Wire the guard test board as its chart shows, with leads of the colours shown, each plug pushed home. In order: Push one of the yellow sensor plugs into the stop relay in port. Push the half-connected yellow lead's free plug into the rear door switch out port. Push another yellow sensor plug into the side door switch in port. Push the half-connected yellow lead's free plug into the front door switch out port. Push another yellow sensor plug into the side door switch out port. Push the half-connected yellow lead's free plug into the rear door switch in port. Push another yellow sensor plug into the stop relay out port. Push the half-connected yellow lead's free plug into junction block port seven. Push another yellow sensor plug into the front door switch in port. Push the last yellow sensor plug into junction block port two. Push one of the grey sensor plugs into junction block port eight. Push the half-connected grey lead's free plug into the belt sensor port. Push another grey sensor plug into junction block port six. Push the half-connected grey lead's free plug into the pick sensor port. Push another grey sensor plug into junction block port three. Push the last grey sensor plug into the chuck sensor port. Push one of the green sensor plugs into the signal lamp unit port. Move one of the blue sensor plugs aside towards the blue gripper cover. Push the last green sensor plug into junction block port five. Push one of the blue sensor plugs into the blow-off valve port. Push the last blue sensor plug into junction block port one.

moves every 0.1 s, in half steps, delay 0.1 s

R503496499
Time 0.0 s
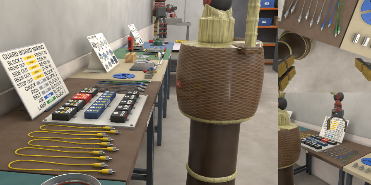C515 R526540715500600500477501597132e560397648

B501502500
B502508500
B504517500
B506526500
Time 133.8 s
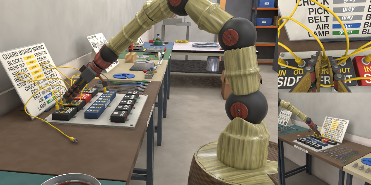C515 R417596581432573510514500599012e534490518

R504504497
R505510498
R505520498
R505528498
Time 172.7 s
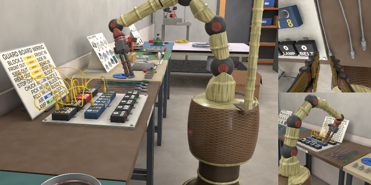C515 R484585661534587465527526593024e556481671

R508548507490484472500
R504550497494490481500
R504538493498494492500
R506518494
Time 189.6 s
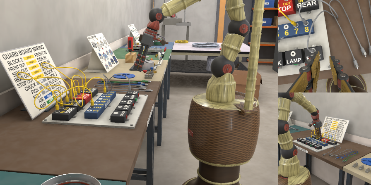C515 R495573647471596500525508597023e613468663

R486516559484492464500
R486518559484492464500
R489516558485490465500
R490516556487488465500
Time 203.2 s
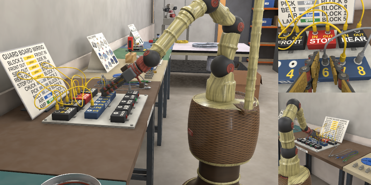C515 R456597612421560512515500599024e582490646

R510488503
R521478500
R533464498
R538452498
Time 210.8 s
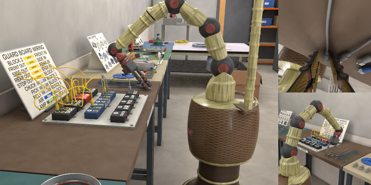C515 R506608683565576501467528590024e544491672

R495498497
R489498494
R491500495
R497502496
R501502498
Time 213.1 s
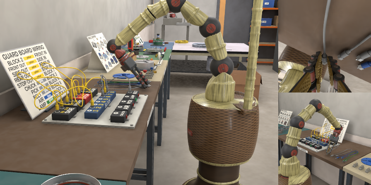C515 R504602681562578501467525591012e546489671

R500398463509510537500
R495404456509510537500
R489414446509510537500
R487424436508510539500
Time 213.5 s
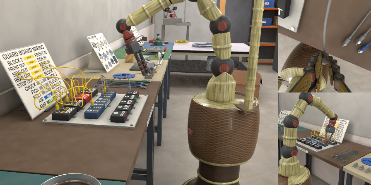C515 R503582673540592504468510594012e568475666

R485434428506510540500
R484444421504510539500
R480454416502512538500
R479464413501512539500
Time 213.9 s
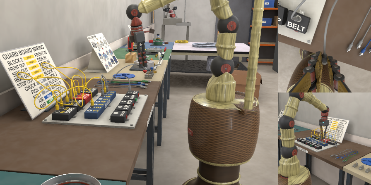C515 R500570658514599508474496596012e588468661

R478472411501510539500
R479478409500510541500
R479486409498510540500
R478492411498510540500
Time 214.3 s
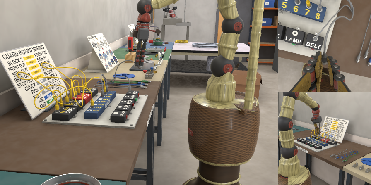C515 R495565639486599510484488598012e600466660

R479496413498510538500
R479496418497508535500
R480500425498506533500
R481500430496506532500
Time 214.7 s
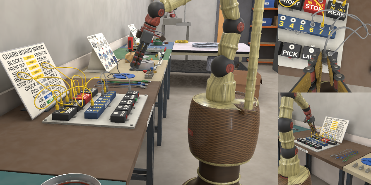C515 R490564621462592511494485599012e605467660

R484504434495506529500
R485508437495506529500
R484514441496504528500
R486518447497504526500
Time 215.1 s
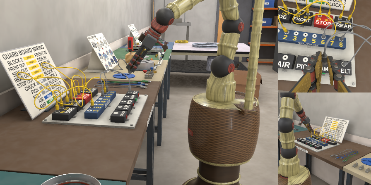C515 R487566607444582512502487599012e604468658

R487524454495504525500
R488532459495504525500
R490536465496502523500
R492542468496502523500
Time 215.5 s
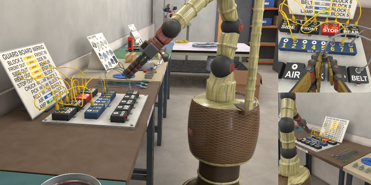C515 R484572597431572512507490599012e600472653

R495552477496502523500
R497560485496502520500
R498564495497502514500e473530467
R499560502
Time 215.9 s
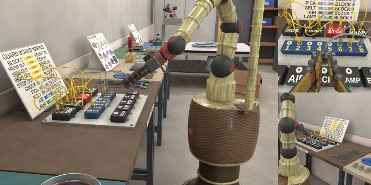C515 R483583592422562511510494599012e596478647

R501540503
hold
hold
hold
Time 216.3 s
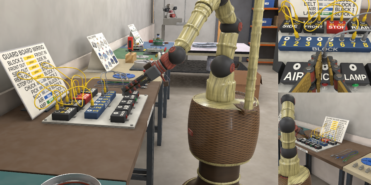C515 R483590592421560511510495599012e593481643

hold
hold
R500496504
R501496507
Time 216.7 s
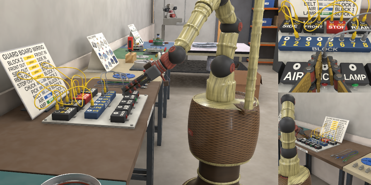C515 R483590592421561511510494599012e593481644

hold
hold
hold
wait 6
R501508503501500503500
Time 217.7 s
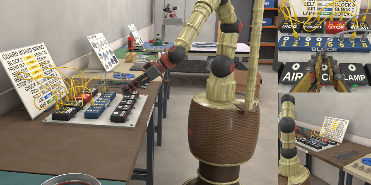C515 R483590592421561511510494599012e593481644

R501518503
R501522503
R502514501
R502510501
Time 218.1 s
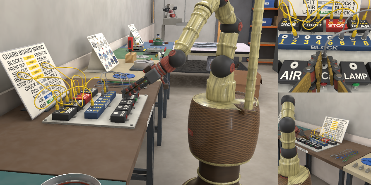C515 R482594592421560512510494599012e592483642

R504508502
R503510504
R503508504
R503506504
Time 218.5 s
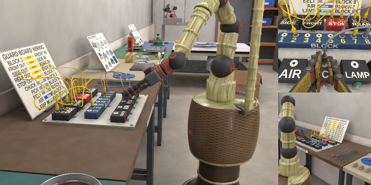C515 R483596592420559512510494599012e591484642

hold
hold
R503510504
R503518504
R504522502
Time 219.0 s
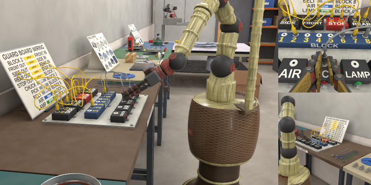C515 R483596592420559512510494599012e591484641

R504524502
R503524504
R503516504
R501510503500498496500
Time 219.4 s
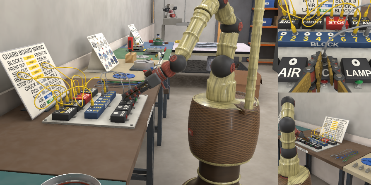C515 R483598592420558512511495599012e590486640

R500502504
R500498504
R500494504
hold
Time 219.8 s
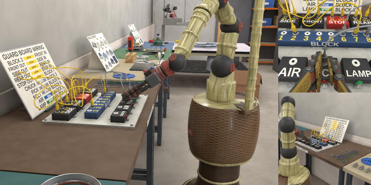C515 R483598592421560511510495599012e590485641

hold
R501494503501500503511
hold
hold
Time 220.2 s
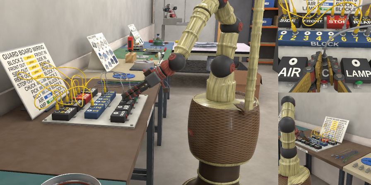C515 R483598592421560511510495599012e591485641

hold
hold
hold
R504496502
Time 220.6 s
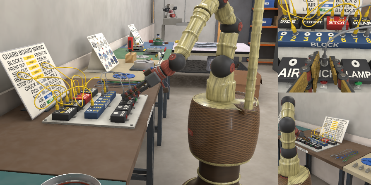C515 R482597592420559511510494599023e591485641

R511488501
R521478500
R530466498
R535454499498502499500
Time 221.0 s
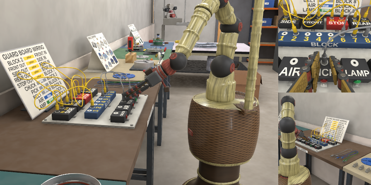C515 R484596592420559511510494599023e592484642

R533434498496504491500
R530418498494504483500
R519414506492506477500
R513424518490508476500
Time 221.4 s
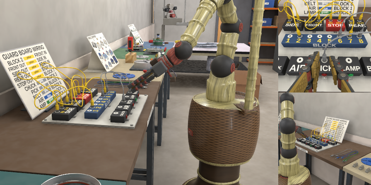C515 R491583591424564511511496599023e599478649

R506442540489508474500
R505460562489508474500
R502480576488508473500
R500492580488508473500
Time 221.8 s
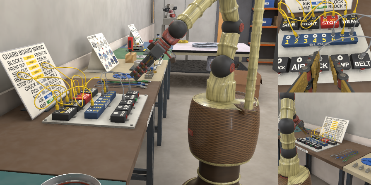C515 R493572598436577509515501599023e605471657

R497500576488506475500
R496504573488506475500
R496506573488504475500
R496506573487504477500
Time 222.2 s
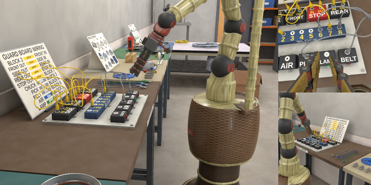C515 R492572613452588504520507598023e608468661

R498506574489502478500
R499506577488502475500
R498508583488502473500
R495510588488500473500
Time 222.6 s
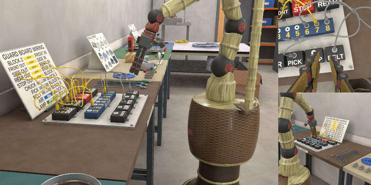C515 R492574628467595496524512596023e606467661

R495512596486496472500
R495512605483496468500
R495514609483494465500
R495516609485492465500
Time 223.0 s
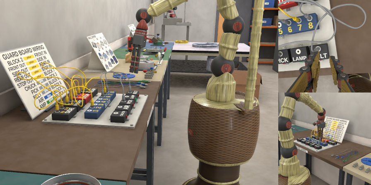C515 R490576647488598485525518595023e596468662

R494516606485488465500
R494516606487486465500
R495518605488486464500
R496518603490484465500
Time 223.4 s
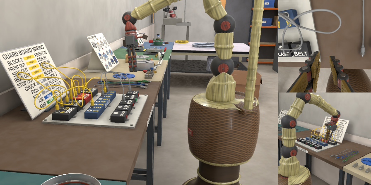C515 R489579669514595473523524594023e575473670

R498520599490484465500
R498524595492482464500
R497538585492482464500
R495554571495482468500
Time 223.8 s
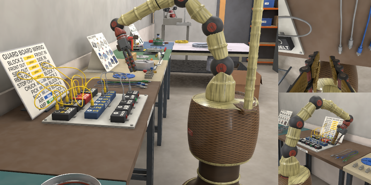C515 R487584690540586467519527594023e553484682

R497562539497486476500
R498554508501492487500
R502532492
hold
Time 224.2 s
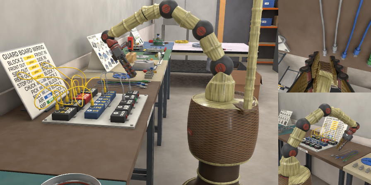C515 R486595699557576468515529595023e537498689

hold
hold
hold
hold
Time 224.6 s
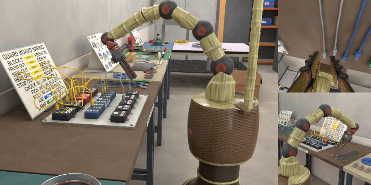C515 R486597699557576469515528595023e537498689

R502496496
R503496495
hold
hold
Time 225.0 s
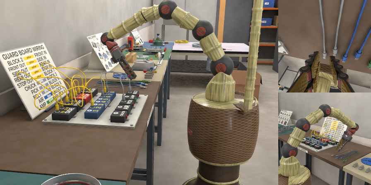C515 R486597698557576469515528595023e537498689

hold
R521502495
R540510490
R556516485
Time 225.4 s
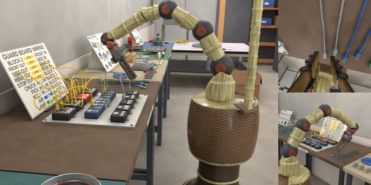C515 R487597698557576469515528595023e538498688

R559522484501502498500
R544530486
R526536487
R508528489
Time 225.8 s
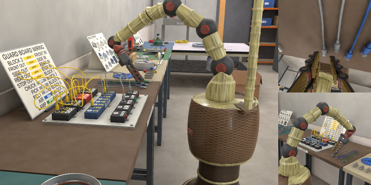C515 R498602695557576469516527595023e543494687

R503520490
R501512494
R503510495
hold
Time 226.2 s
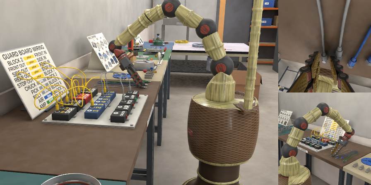C515 R498608694558576469516527595023e541496687

R503500499
R503500499500500500476
hold
hold
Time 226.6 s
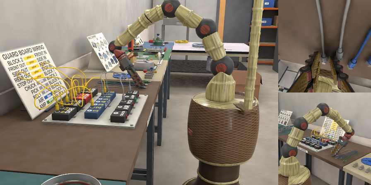C515 R498608694558576469516527595023e541496687

hold
R504500497
hold
hold
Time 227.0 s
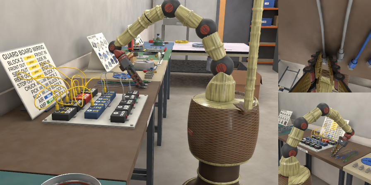C515 R498608693557576469516527595013e541496687

hold
R504500500500500500500
hold
hold
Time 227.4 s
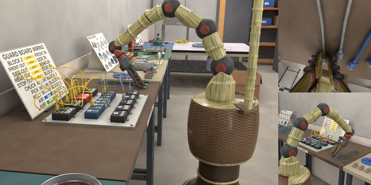C515 R498608693557576468516528595012e541496687

hold
hold
hold
hold
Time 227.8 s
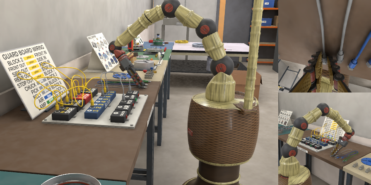C515 R498608693557576468516528595012e541496687

hold
hold
hold
R501474494501500503500
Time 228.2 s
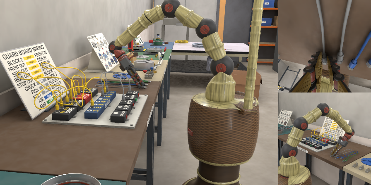C515 R498608693557576468516528595012e541496687

R498446487503500506500
R495412477506502519500
R493396467508504527500
R488390452508506532500
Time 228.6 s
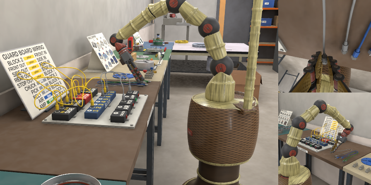C515 R497597690550581470514527595012e547490684

R480400441507504533500
R471412427507504533500
R467424418509506534500
R465436410509506534500
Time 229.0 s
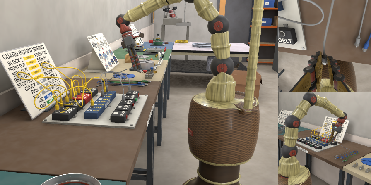C515 R492578678529592474511523597012e566476674

R463444402508504536500
R460456398508504536500
R459464395508506536500
R459474395508506536500
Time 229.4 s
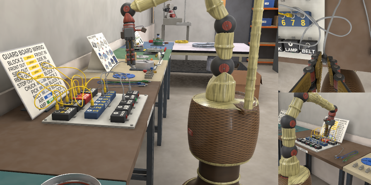C515 R484568657505598481509519598012e580470665

R458480395508504536500
R456488394508504536500
R456492394509504537500
R455494395509504537500
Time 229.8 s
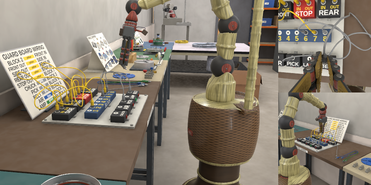C515 R475565636480597488508514599012e589468660

R457494396508504536500
R460496403507504533500
R463498409508504532500
R466500417509504530500
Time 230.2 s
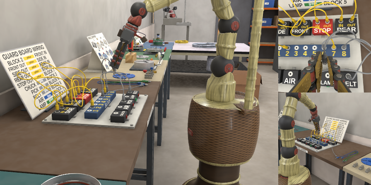C515 R466564614457590495509509599012e590469655

R465500422508504527500
R467506427507502524500
R468510430507502524500
R470518434507502524500
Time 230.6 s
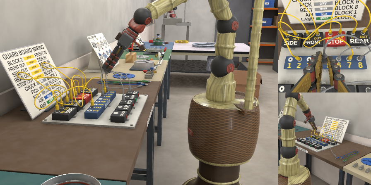C515 R459565598442581502510505599012e585472648

R473524437507502524500
R474536443507502524500
R478546449507502524500
R483564461505504523500
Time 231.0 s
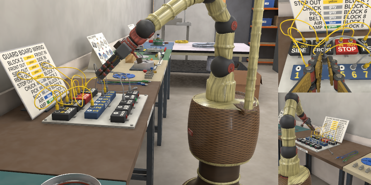C515 R453571585429570507511501599012e580477639

R489572474506502522500
R495574488506502515500
R498564499502500508500
R500540504
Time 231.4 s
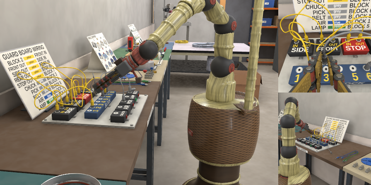C515 R451585579422561511513499599012e574487631

hold
hold
R501498503
hold
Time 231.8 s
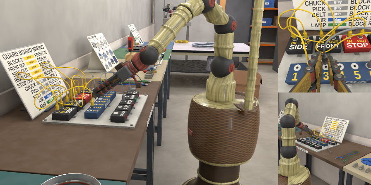C515 R451589579421560511513499599012e573489630

R501500503
R499510506
R498522508499502502500
R498524508
